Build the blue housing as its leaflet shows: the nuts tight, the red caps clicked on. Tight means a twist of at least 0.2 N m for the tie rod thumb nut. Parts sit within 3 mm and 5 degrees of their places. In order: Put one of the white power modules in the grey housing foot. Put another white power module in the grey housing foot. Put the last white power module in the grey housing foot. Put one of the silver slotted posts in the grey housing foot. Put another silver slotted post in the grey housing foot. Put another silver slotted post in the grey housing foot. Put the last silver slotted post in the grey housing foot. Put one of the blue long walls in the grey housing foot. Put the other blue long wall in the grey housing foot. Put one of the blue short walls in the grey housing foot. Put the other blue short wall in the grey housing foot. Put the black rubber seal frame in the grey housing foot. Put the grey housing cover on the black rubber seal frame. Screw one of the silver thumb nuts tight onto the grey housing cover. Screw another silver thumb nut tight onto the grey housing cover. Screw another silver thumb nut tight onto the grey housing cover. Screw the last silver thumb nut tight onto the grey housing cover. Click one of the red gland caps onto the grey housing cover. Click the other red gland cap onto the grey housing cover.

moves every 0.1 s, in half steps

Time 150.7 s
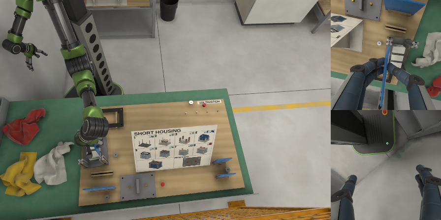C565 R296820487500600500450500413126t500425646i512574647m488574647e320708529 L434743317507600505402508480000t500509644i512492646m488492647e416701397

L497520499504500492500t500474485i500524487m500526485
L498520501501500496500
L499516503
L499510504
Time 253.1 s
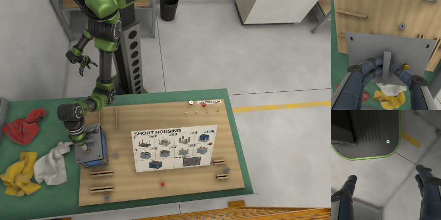C565 R365880514500600500424500436126t500425646i512574647m488574647e401768545 L420758325499600506520506402008t500513644i512488646m488488646e433764395

hold
L503498503
hold
hold
L500496503
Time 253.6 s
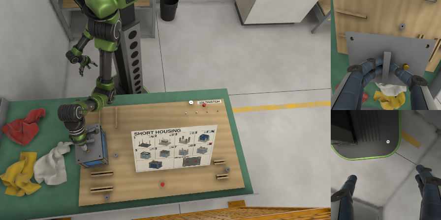C565 R365880514500600500424500436126t500425646i512574647m488574647e401768545 L420759325499600506520506402008t500513644i512488646m488488646e433765396

hold
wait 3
L501498504501502502500
L499502506503502503500
L499506506503502503500
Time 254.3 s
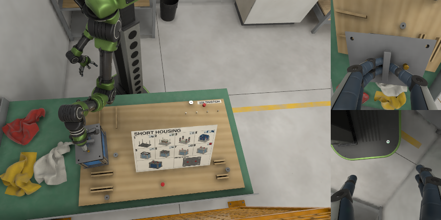C565 R365880514500600500424500436126t500425646i512574647m488574647e401768545 L420760325498600507520507402008t500513644i512488646m488488646e433765396

L499506506
L501506504
L500504503
L500504503
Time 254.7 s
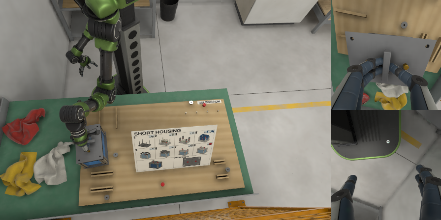C565 R365880514500600500424500436126t500425646i512574647m488574647e401768545 L420762325498600507519508402008t500513644i512488646m488488646e434766397

L500504503
L500506503t500474487i500524487m500525487
L500506503
L501506504
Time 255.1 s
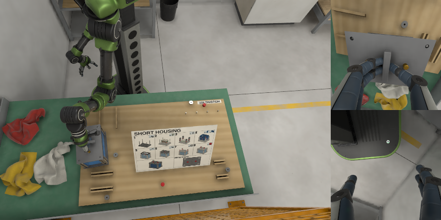C565 R365880514500600500424500436126t500425646i512574647m488574647e401768545 L419764325498600507519507402008t500513644i512488646m488489646e434766398

L501504504
L501504504
L501504502
L501502502
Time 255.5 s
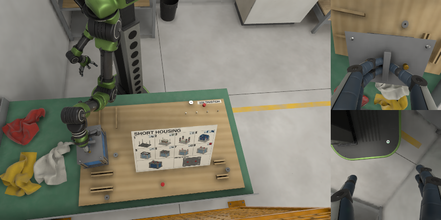C565 R365880514500600500424500436126t500425646i512574647m488574647e401768545 L420765325498600507519507402008t500513644i512488646m488489646e434767400

hold
L500496503
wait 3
L501498504t500478489i500521489m500522489
Lt500490496i500509496m500510496
Lt500501500i500499500m500499500
Lt500502500i500498500m500498500
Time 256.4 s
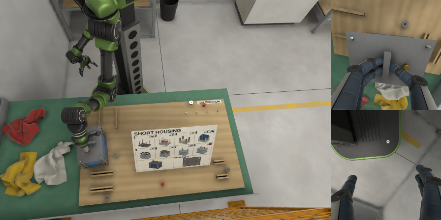C565 R365880514500600500424500436126t500425646i512574647m488574647e401768545 L420766325498600507519507402010t500514644i512488646m488488647e435767400

Lt500503500i500497500m500497500
Lt500503500i500496500m500496500
Lt500511500i500489500m500488500
Lt500518501i500482500m500482500
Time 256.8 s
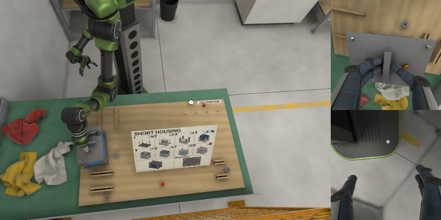C565 R364880514500600500424500436126t500425646i512574647m488574647e401768544 L420766325498600507519507402020t500520645i512482646m488482647e435767400

Lt500514501
hold
Li500496500
Lt500503500
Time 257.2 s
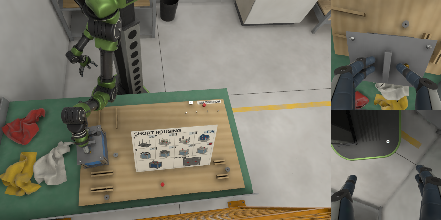C565 R364880514500600500424500436126t500425646i512574647m488574647e401768544 L420766325498600507519507402048t500532645i512467646m488467647e435767400

hold
Lt500503500
L500496500t500504500
L502474499
L504444492500496500500
L515432465496478498500
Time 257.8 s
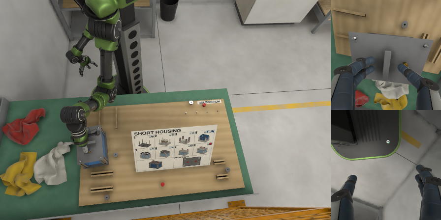C565 R365880514500600500424500436126t500425646i512574647m488574647e401768545 L420762325498600507520507402051t500535645i512467646m488467647e434766397

L527440432495458497500t500499500
L537460403496440495500
L544476389496434495500
L546486385495430494500
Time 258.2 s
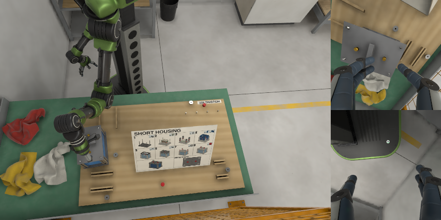C565 R364880514500600500424500436126t500425646i512574647m488574647e401768544 L425754310498600505548505412051t500535645i512467646m488467647e432757383

L547490384493430495500
L547492384495428497500
L547492384495430497500
L546494385496430498500
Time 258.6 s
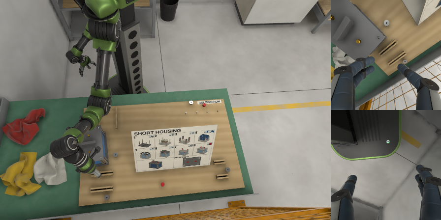C565 R365880514500600500424500436126t500425646i512574647m488574647e401768544 L433753290499600502580502440050t500535645i512467646m488467647e433745369

L543494388496432498500
L539494396496436498500
L537494406497442497500
L531494424496452498500
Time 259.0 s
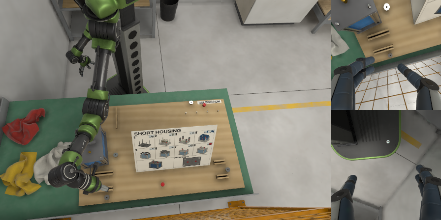C565 R365880514500600500424500436126t500425646i512574647m488574647e401768545 L440752271500600501597501474050t500535645i512467646m488467647e434726355

L525496439497462500500
L517496463497474500500
L509496482
hold
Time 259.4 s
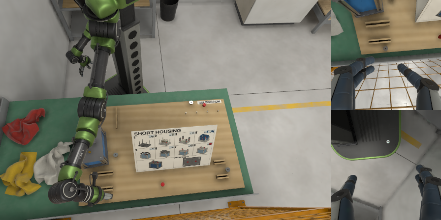C565 R365880514500600500424500436126t500425646i512574647m488574647e401768544 L444752262500600500600500492050t500535645i512467646m488467647e435710348

hold
hold
hold
R498506501e500506500 L500504503e500506500
R498518501e500518500 L500516503e500518500
